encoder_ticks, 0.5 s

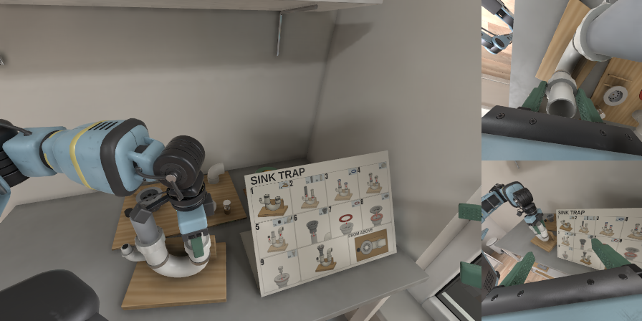R joints 71 48 -19 125 -78 69 -12, 443 -138 341, 23 89 -40, 96 -27 -4, 110. L joints 125 61 -99 129 -87 87 -156, 391 258 154, 0 0 -100, 68 73 0, 58. Torso joints 420. Base. Camera 187 41 548, 75 38 -55, 45 -89 0
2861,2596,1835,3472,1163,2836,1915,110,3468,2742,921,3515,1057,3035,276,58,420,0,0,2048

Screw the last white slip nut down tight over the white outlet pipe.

2862,2596,1834,3472,1162,2836,1915,110,3468,2741,921,3514,1058,3037,278,72,420,0,0,2048
